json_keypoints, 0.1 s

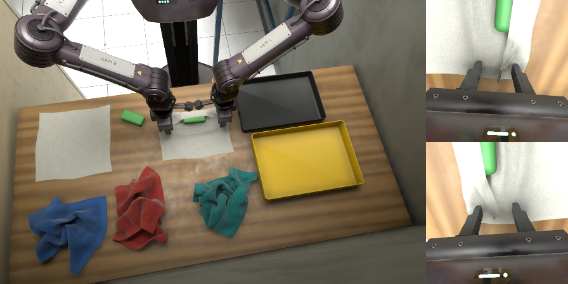R 409 -93 15, 0 0 -100, 100 -1 0, 50. L 408 109 15, 0 0 -100, -100 0 0, 50. Base. Camera 838 -23 1012, -32 8 -94, 15 99 3
{"right": {"points": [409.6, -92.8, 135.0, 374.3, -92.4, 15.0, 444.5, -92.8, 14.9]}, "left": {"points": [408.0, 108.7, 135.1, 373.2, 109.0, 15.1, 442.9, 108.8, 15.1]}, "base": [0.0, 0.0, 0.000]}

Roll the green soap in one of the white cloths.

{"right": {"points": [409.4, -92.6, 135.7, 394.3, -92.3, 15.7, 424.5, -92.5, 15.7]}, "left": {"points": [408.0, 108.7, 135.2, 378.3, 108.9, 15.1, 438.0, 108.7, 15.2]}, "base": [-0.2, -0.1, 0.000]}
